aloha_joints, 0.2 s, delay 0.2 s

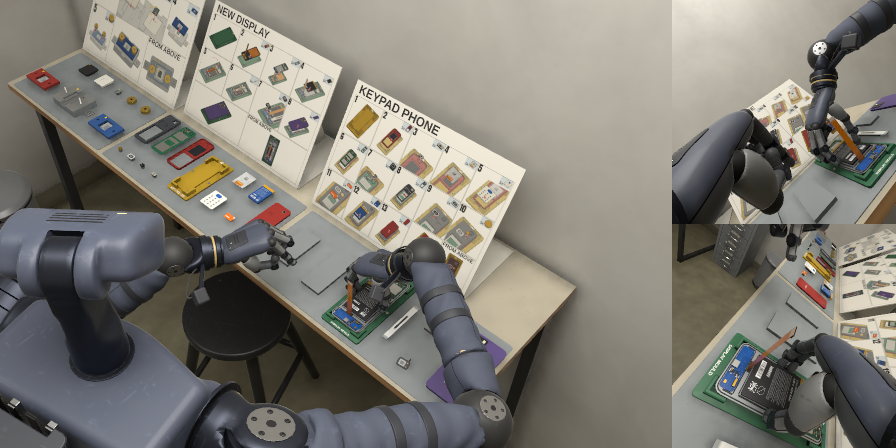R joints 66 44 -69 91 95 -62 -37, 555 -131 28, 0 2 -100, 26 97 2, 56, tips 15 11 125, 24 82 126, 6 83 126, -10 43 56, -22 42 51. L joints 15 23 -28 129 32 -44 3, 497 11 116, 51 -49 -71, -51 49 -71, 0, tips 21 -44 81, 18 -48 125, 6 -44 74, -10 -40 66, -22 -39 60. Torso joints 652. Base. Camera -264 -514 1177, 60 34 -72, 49 -87 0
[0.265, 0.407, -0.484, 2.244, 0.551, -0.776, 0.044, 0.00, 0.021, -0.044, 0.081, 0.018, -0.048, 0.125, 0.006, -0.044, 0.074, -0.010, -0.040, 0.066, -0.022, -0.039, 0.060, 1.153, 0.759, -1.205, 1.581, 1.652, -1.082, -0.639, 0.58, 0.015, 0.011, 0.125, 0.024, 0.082, 0.126, 0.006, 0.083, 0.126, -0.010, 0.043, 0.056, -0.022, 0.042, 0.051, 0.652, 0.000, 0.000, 0.000]

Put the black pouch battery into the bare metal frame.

[0.265, 0.408, -0.484, 2.243, 0.552, -0.776, 0.044, 0.00, 0.021, -0.044, 0.081, 0.018, -0.048, 0.125, 0.006, -0.044, 0.074, -0.010, -0.040, 0.066, -0.022, -0.039, 0.060, 1.152, 0.759, -1.205, 1.580, 1.653, -1.081, -0.640, 0.67, 0.015, 0.007, 0.125, 0.024, 0.086, 0.125, 0.006, 0.088, 0.125, -0.011, 0.044, 0.055, -0.021, 0.042, 0.051, 0.652, 0.000, 0.000, 0.000]
